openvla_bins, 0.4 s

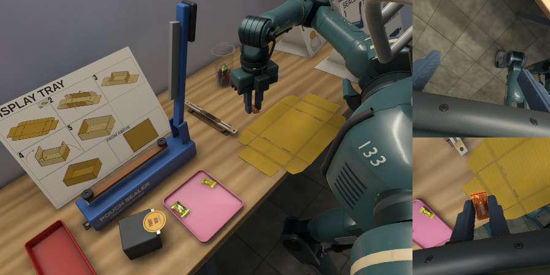R 128 -84 734, 9 70 70, 91 -35 23, 19. L -71 343 321, 10 70 71, 30 -70 65, 110. Base. Camera 630, -9 -70 -71

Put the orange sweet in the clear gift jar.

128 68 168 128 129 131 22 128 128 128 128 128 128 255 128 128 128
